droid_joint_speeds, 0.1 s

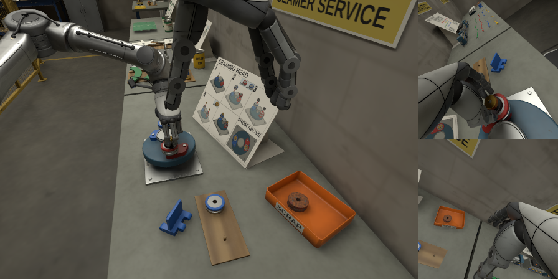R joints 120 28 -65 65 -99 97 -118, 602 115 1332, 0 0 -100, 100 0 0, 104, tips 9 -10 133, 25 112 135, 7 113 135, -11 113 131. L joints 54 106 -61 108 138 -59 -67, 474 492 1001, -1 1 -100, -33 94 1, 34, tips 14 -25 134, 25 -75 135, 6 -75 135, -11 -44 70. Torso joints 710. Camera 566 -138 1457, 5 80 -60, 100 -8 -2

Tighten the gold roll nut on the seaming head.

[0.00, 0.00, 0.00, -0.01, 0.00, 0.00, -0.01, 0.00, 0.000, 0.000, 0.000, 0.000, 0.000, 0.000, 0.000, 0.000, 0.000, 0.000, 0.000, 0.000, -0.31, 0.46, -0.07, 0.82, -1.10, 1.41, 2.36, 0.67, 0.000, 0.000, 0.000, 0.000, 0.000, 0.000, 0.000, 0.000, 0.000, 0.000, 0.000, 0.000, 0.000]
